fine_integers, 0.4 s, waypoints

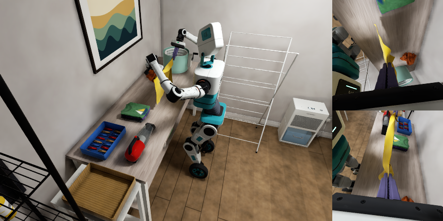R 413 -163 329, 12 61 -78, 99 -1 14, 2. L 414 204 346, 8 -62 -78, 98 -9 17, 2. Base. Camera -154 1512 1111, 28 -73 -62, -93 -36 0
41335,-16253,32894,-18493,-19235,-7860,245,41422,20363,34635,19202,16568,-4819,246,0,0,0

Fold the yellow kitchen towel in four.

46959,-15996,31452,-19293,-20569,-8098,216,46977,20857,34478,19803,16789,-2951,205,-13,0,1
